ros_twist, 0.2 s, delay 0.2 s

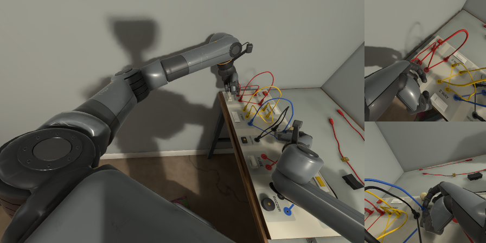R 566 -182 876, 68 42 -60, 44 -89 -12, 0, tips 17 34 108, 25 55 109, 6 45 63, -14 43 56. L 652 33 911, -52 -49 -70, -80 -1 60, 10, tips 17 -28 108, 26 -65 109, 6 -44 74, -13 -40 67. Base. Head 28 52. Camera 131 15 1331, 53 30 -79, 47 -88 -2

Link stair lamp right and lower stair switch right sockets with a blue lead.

right_twist: {linear: {x: -0.010, y: -0.007, z: -0.009}, angular: {x: -0.25, y: 0.32, z: 0.00}}
right_gripper: {position: 0.000}
right_thumb: {thumb_x: 0.000, thumb_y: 0.000, thumb_z: 0.000}
right_index: {index_x: 0.000, index_y: 0.000, index_z: 0.000}
right_middle: {middle_x: 0.000, middle_y: 0.000, middle_z: 0.000}
right_ring: {ring_x: 0.000, ring_y: 0.000, ring_z: 0.000}
left_twist: {linear: {x: 0.000, y: 0.000, z: 0.000}, angular: {x: 0.00, y: 0.00, z: 0.00}}
left_gripper: {position: 0.010}
left_thumb: {thumb_x: 0.000, thumb_y: 0.000, thumb_z: 0.000}
left_index: {index_x: 0.000, index_y: 0.000, index_z: 0.000}
left_middle: {middle_x: 0.000, middle_y: 0.000, middle_z: 0.000}
left_ring: {ring_x: 0.000, ring_y: 0.000, ring_z: 0.000}
cmd_vel: {linear: {x: 0.000, y: 0.000}, angular: {z: 0.00}}
head: {pan: 0.00, tilt: 0.00}
